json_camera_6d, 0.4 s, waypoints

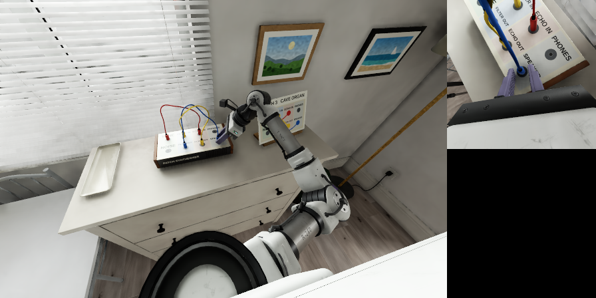R -17 -45 634, -60 51 61, 8 -72 69, 28. Base. Head -15 47. Camera 504, 0 -69 -73
{"arm": {"position": [-0.017, -0.045, 0.634], "rotation": [-0.794, -0.465, -0.392, 0.082, -0.721, 0.688], "gripper": 0.028}, "base": [0.000, 0.000, 0.000], "head": [-0.256, 0.814]}

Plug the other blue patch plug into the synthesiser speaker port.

{"arm": {"position": [0.054, -0.108, 0.562], "rotation": [-0.872, -0.383, -0.303, 0.083, -0.728, 0.681], "gripper": 0.028}, "base": [0.000, 0.000, 0.000], "head": [-0.255, 0.814]}
